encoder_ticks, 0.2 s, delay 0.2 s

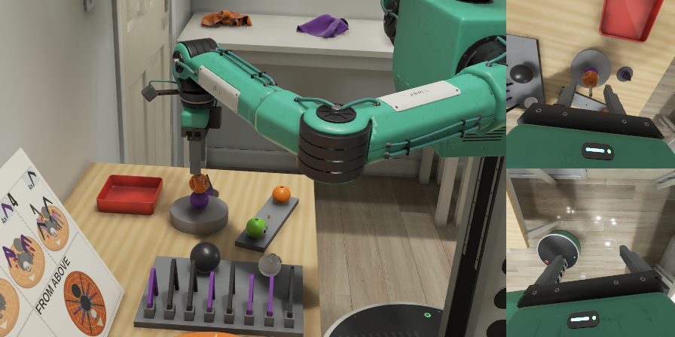R joints 15 107 7 108 -67 106 -160, 401 -528 1154, 0 0 -100, 0 -100 0, 110. L joints 85 27 -83 92 86 -95 52, 614 89 935, 0 0 -100, -21 -98 0, 54. Torso joints 579. Base. Camera 692 1273 1493, -14 -89 -43, -99 14 4
2220,3260,2132,3280,1288,3251,232,110,3020,2355,1107,3094,3028,962,2642,54,579,0,0,2048

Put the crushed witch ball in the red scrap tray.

2220,3260,2132,3280,1288,3251,232,110,2980,2356,1091,3092,2991,997,2638,54,579,0,0,2048
